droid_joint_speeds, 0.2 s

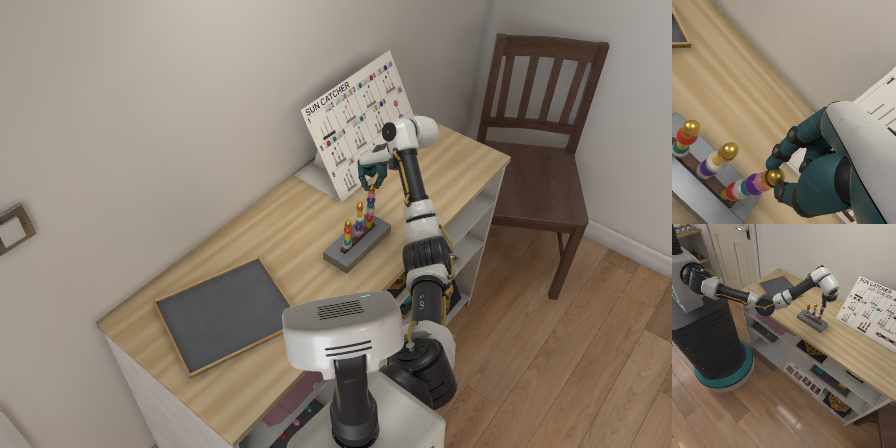R joints 65 53 58 58 -97 -39, 526 -607 992, 0 1 -100, 95 32 0, 0, tips 6 36 124, 24 55 126, 7 45 71, -10 40 64, -21 40 56. Torso joints 257. Base. Camera -227 303 2063, 48 -50 -72, -72 -70 0

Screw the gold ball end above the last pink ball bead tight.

[0.00, 0.00, 0.00, 0.00, 0.00, 0.00, 0.99, 0.010, 0.001, -0.005, -0.011, 0.006, -0.002, 0.000, 0.000, 0.000, 0.000, 0.000, 0.000, 0.000, 0.000, 0.000, 0.000, 0.000, 0.000, 0.00]
